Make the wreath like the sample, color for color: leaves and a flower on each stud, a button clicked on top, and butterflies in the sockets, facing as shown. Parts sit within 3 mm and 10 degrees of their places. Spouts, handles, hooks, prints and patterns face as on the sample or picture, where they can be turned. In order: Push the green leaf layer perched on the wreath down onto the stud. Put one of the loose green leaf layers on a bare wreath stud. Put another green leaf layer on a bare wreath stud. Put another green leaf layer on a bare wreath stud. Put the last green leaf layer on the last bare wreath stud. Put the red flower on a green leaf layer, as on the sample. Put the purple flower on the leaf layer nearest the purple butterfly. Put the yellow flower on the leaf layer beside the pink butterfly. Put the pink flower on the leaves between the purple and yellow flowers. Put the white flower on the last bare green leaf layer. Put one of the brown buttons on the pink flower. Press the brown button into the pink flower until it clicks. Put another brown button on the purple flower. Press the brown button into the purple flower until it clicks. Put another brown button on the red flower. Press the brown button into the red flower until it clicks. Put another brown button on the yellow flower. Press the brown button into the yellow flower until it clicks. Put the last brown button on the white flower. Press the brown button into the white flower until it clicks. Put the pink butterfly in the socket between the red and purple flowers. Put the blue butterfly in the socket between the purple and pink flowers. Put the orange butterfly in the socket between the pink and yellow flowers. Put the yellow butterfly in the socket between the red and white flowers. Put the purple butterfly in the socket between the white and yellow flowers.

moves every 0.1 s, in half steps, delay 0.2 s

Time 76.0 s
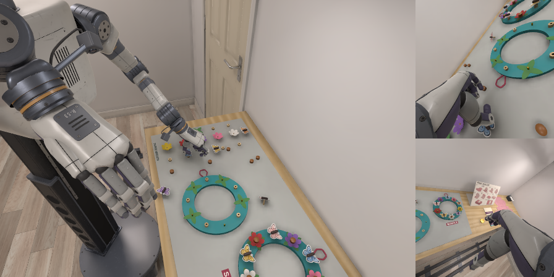C543 R464575305500600500587500450096t515488623i521606624m504606625r487607622l472604602e397553251 L485685423500600500402500517023t516480606i517427608m507456574r490460566l478461560e415622496

L501502616500472500500e474444548
L501502616500472500500e474444542
L501502614502474501500e477444539
L500504611502478501500e480446536
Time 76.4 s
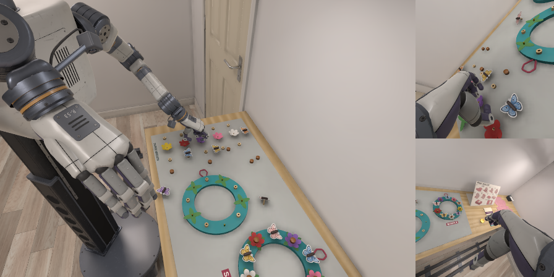C543 R464575305500600500587500450096t515488623i521606624m504606625r487607622l472604602e398553251 L485685445500600499400500497023t516480606i517427608m507456574r490460566l478461560e409611506

L500508605502482501500e483454528
L501516582501486498500e484472516
L501524555
L500520527500496500500
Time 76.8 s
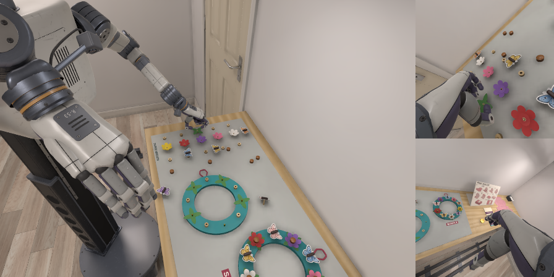C543 R464575305500600500587500450096t515488623i521606624m504606625r487607622l472604602e397553251 L485686467499600500402499482023t516480606i517427608m507456574r490460566l478461560e405601514

hold
hold
hold
hold
